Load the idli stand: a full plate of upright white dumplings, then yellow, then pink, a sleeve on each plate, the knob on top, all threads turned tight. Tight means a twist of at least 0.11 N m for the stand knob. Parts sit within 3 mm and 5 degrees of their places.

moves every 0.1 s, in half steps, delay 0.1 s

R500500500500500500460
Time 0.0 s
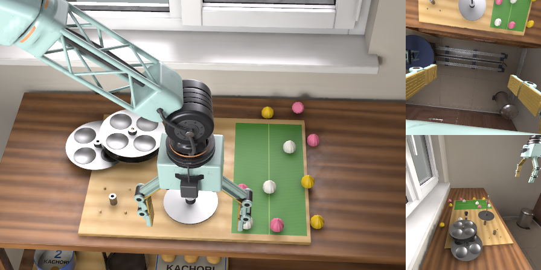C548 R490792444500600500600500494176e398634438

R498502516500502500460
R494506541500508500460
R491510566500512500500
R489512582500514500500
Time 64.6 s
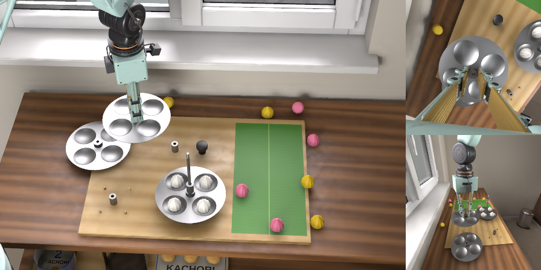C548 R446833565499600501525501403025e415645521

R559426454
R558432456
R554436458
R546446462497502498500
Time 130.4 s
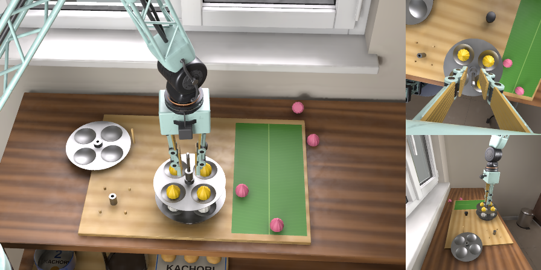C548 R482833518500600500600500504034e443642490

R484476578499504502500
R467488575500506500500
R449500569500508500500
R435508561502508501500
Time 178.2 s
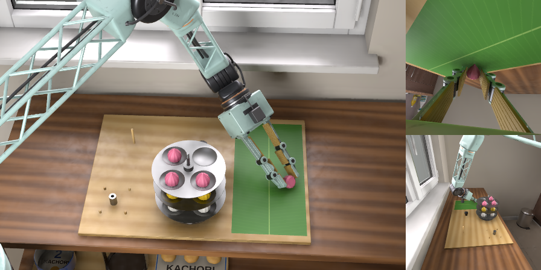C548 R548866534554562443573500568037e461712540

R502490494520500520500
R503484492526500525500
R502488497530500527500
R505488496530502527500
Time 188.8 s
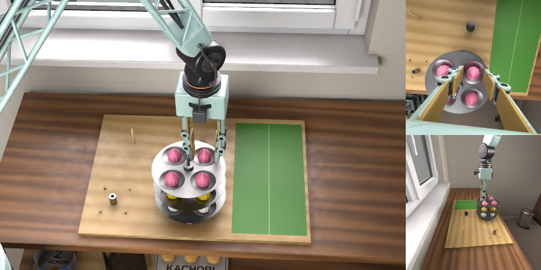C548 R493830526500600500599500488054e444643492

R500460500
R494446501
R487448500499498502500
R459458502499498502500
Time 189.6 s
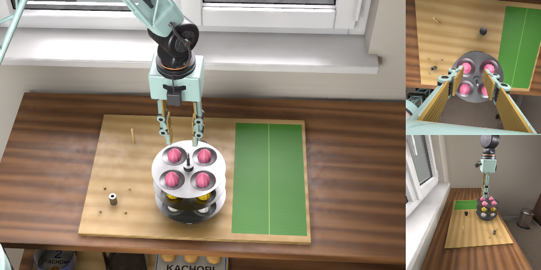C548 R476816527501600500599499489054e429631487

R391522496500496503488
R396536492
R401550486499498504500
R410564483499498504500
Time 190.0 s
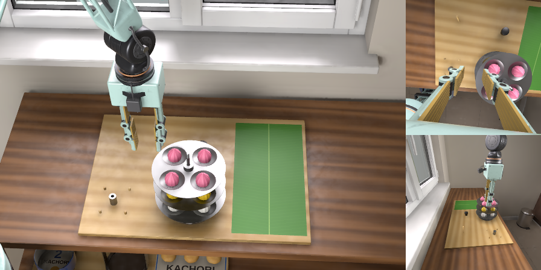C548 R453821526502600501600498491044e419628491

R422574481499498504500
R434584478499498504500
R445590477
R456590475500498503500
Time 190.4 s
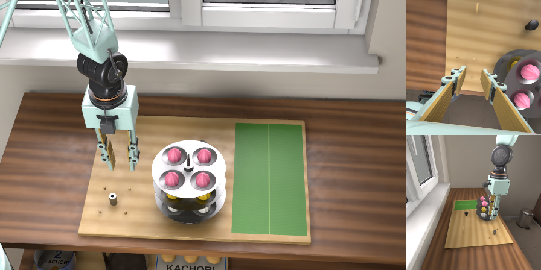C548 R437838521501600500600499493042e421636503

R466586479
R473574482500498500500
R478558486
R489532492
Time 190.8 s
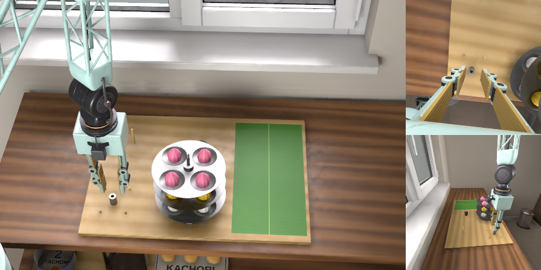C548 R430856517500600500600500494042e431651518

hold
hold
hold
R500518500
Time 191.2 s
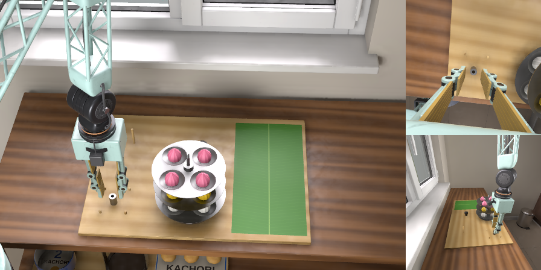C548 R429858517500600500600500494042e433656521

R501534498
R503538500
R500528500
R500514500
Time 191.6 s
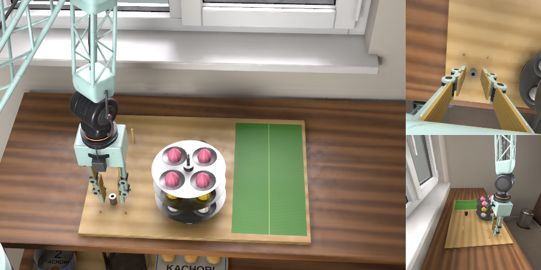C548 R430864516500600500600500494042e437662525

hold
hold
R500500500500500500468
hold
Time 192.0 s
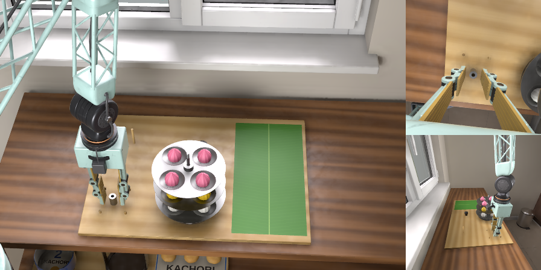C548 R429866516500600500600500494042e438664526

hold
hold
hold
hold
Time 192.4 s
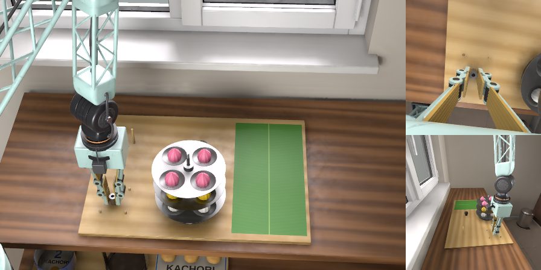C548 R429866516500600500600500494019e438664526

hold
hold
R500482500
R502462501
R516436499
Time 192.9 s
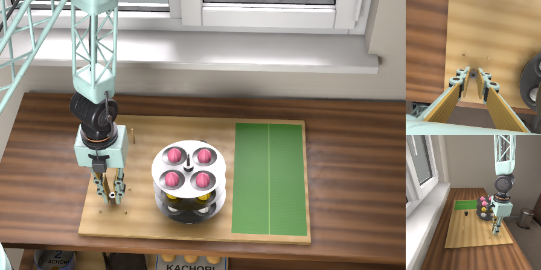C548 R430863516500600500600500494019e437662525

R534420501
R548408499
R554406501
R559408501
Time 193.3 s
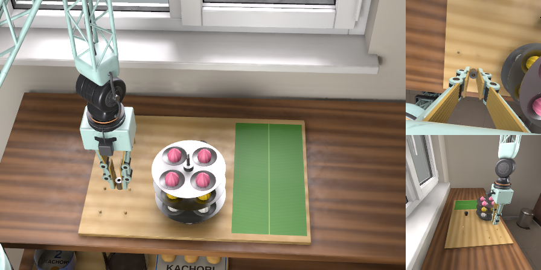C548 R437845516500600500600500494019e431646510

R564408501
R573414499
R577420500
R582426501
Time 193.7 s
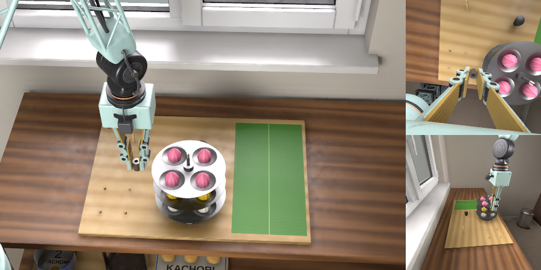C548 R451826516499600501600501494019e424631492

R586430499
R593440499
R594448501
R587468500
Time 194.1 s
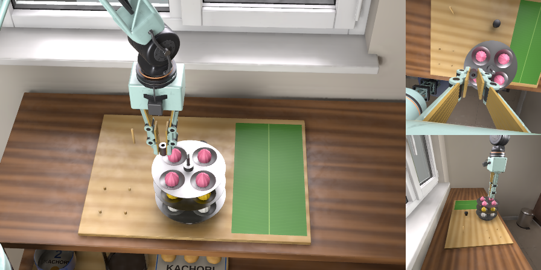C548 R470811516499600501600501494019e422625481

R574488501
R544510501
R516524502
R500518500
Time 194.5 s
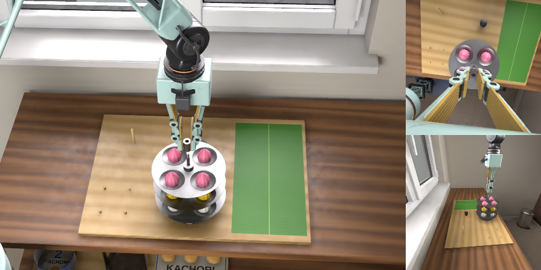C548 R483810516498600500600502494019e428627479

R499508502
hold
hold
hold
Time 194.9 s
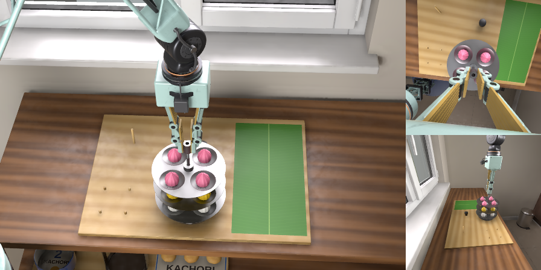C548 R483811517500600500600500494019e429628480

hold
R498506499
R500512497
R501518498
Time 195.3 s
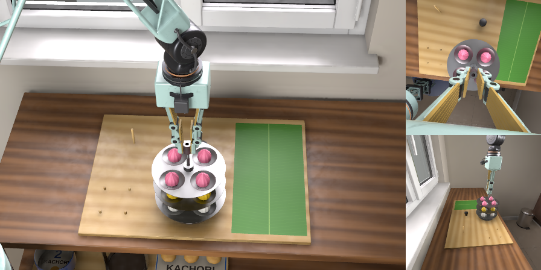C548 R483812516500600500600500494019e429629480

R500522500
R499522502
R498520499
R498512499
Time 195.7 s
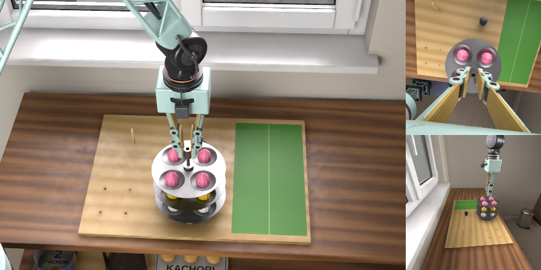C548 R483817516500600500600500494019e432631482

hold
hold
hold
R500520500
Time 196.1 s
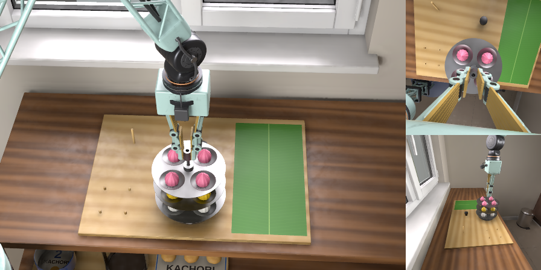C548 R483818516500600500600500494019e433632482

R500538500
R502536501
R500520500500500500515
hold
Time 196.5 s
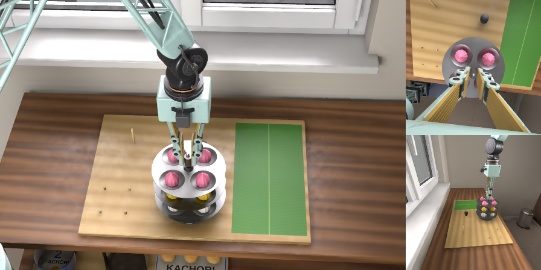C548 R483824516500600500600500494019e436635485

hold
hold
hold
hold
R500482500
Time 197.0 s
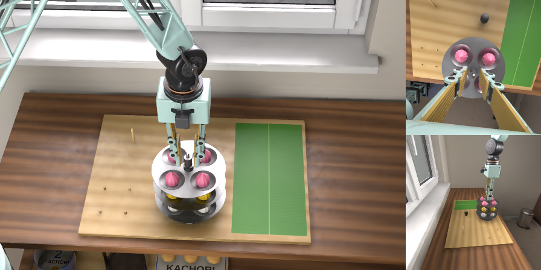C548 R483824516500600500600500494034e437636485

R502464504500500500518
R500462523
R503476550
R505490574
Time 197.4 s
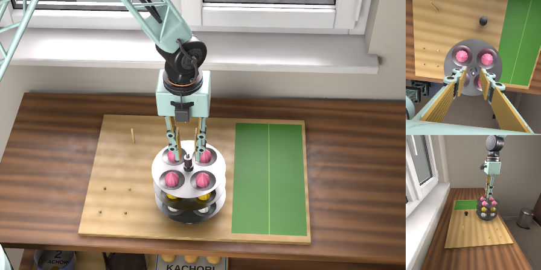C548 R483818518500600500600500494043e433633484

R505502586
R508524593
R511542593
R513558587
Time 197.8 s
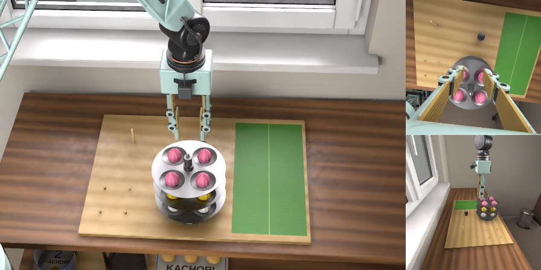C548 R484819536500600499600500494052e433637494

R513572580
R514586568
R515592556
R514592545
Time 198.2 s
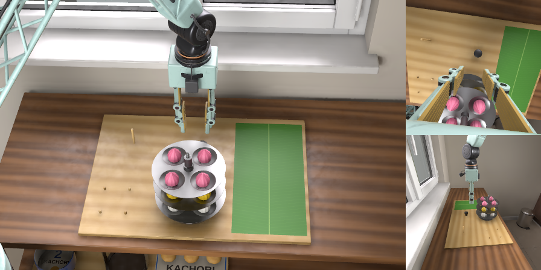C548 R487834553499600498600501494052e440651509

R512588537
R511576526
R508562516
R504536508
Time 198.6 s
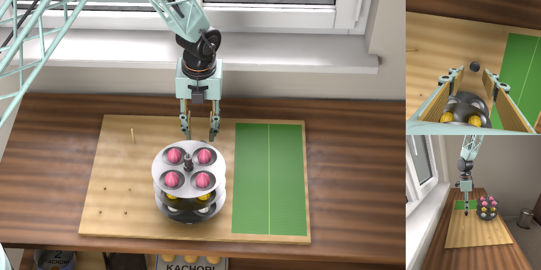C548 R489852561499600498600501494052e447666520

hold
hold
hold
R500516500
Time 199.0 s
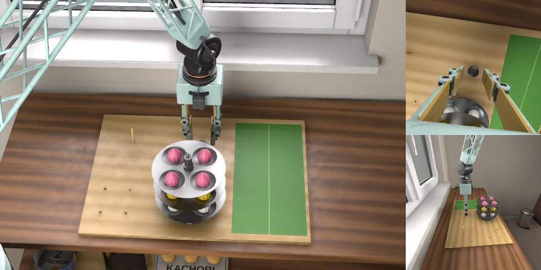C548 R490856562500600500600500494052e448669522

R501530498
R500536500
R500528500
R500514500
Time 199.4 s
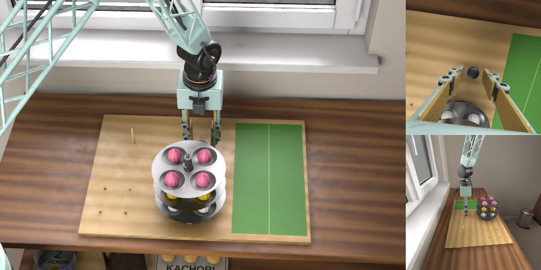C548 R490862562500600500600500494052e450673523

hold
hold
R500500500500500500470
hold
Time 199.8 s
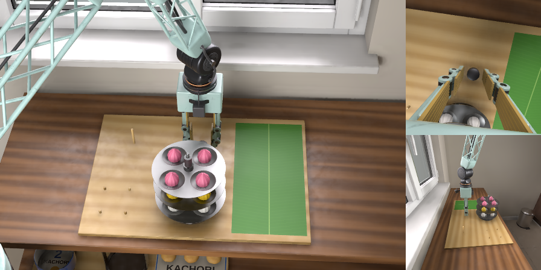C548 R490864562500600500600500494052e451674524

hold
hold
hold
hold
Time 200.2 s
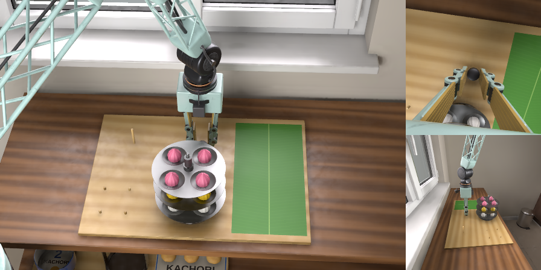C548 R490864562500600500600500494033e451674524

hold
hold
R500482500
R498462499500498500500
R498442493500490500500
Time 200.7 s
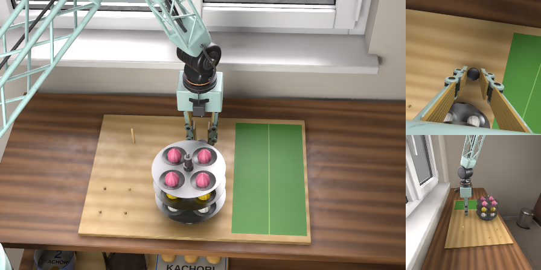C548 R490861562500600500600500494032e451674524

R498432489500480500500
R497422480499472502500
R498414473499466502500
R495410466499464502500
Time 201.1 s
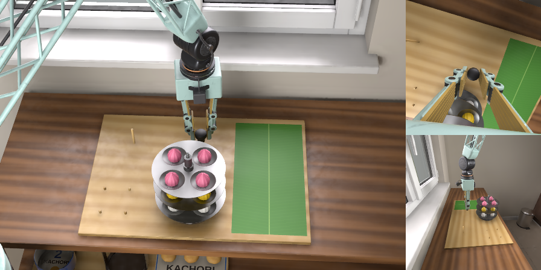C548 R489846559501600501599499511032e445662517

R494410461499464502500
R494412455497464500500
R492414447496462502500
R489422437496462502500
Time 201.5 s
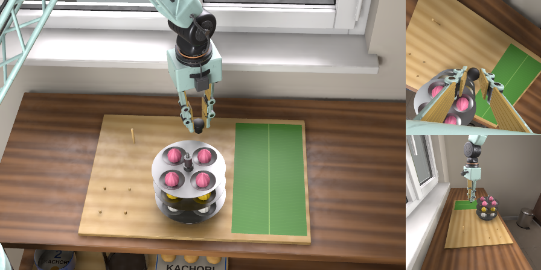C548 R488826550501600501592498538032e438647505

R491430428498464503500
R490440423498464503500
R488448419496462502500
R488460419497462500500
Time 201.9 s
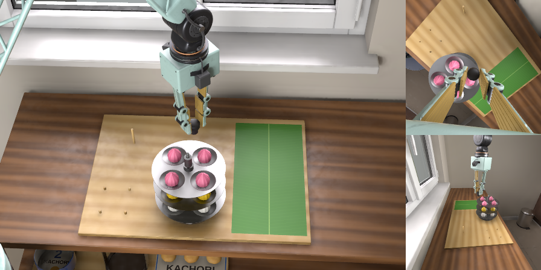C548 R486812535500600502578499562032e431634491

R489470422497464500500
R490482430496468502500
R491494446494472501500
R496512469494484501500
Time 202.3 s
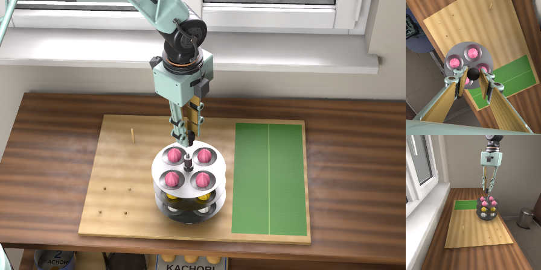C548 R483806519500600502559498580032e426626479

R498524489
R503520500
hold
hold
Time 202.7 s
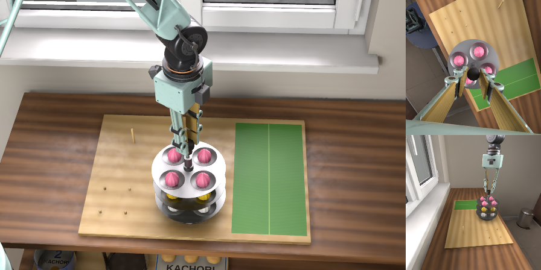C548 R483809516500600499556501583032e428628479

hold
R497506500
R497512500
R499518502
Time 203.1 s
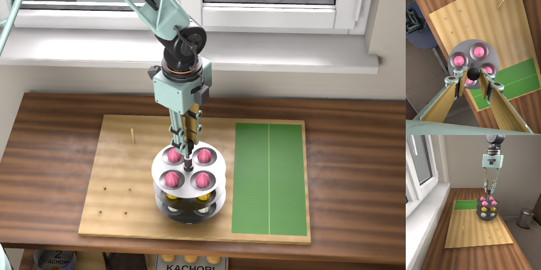C548 R483810516500600500556500583032e428628479

R500518500
R500514500
R500510500
R500506500
